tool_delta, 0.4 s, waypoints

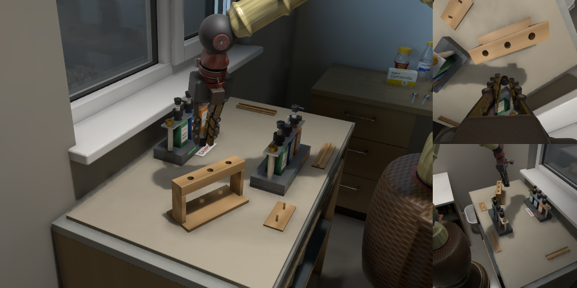R -18 473 940, -10 97 20, -91 -1 -40, 20. Base. Camera 655, 2 47 88, 100 -3 0

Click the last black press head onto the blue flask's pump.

R485365445518496554491
